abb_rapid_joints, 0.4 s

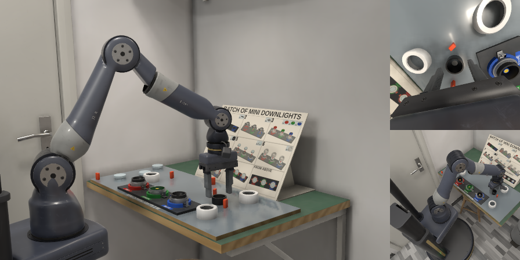R joints 36 37 83 0 60 76, 442 -279 50, 0 0 -100, -93 37 0, 62. Torso joints 425. Base. Camera -649 -1051 453, 78 61 -16, 61 -79 -3
MoveAbsJ [36.1,37.4,82.7,0.0,60.1,75.5], vmax, fine, tool0;
g_MoveTo 62.4;
Set_torso [424.8];
Set_base [0.0,0.0,0.0];

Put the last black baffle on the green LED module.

MoveAbsJ [36.1,38.3,83.3,0.0,58.5,75.5], vmax, fine, tool0;
Set_base [-0.1,-0.2,0.0];
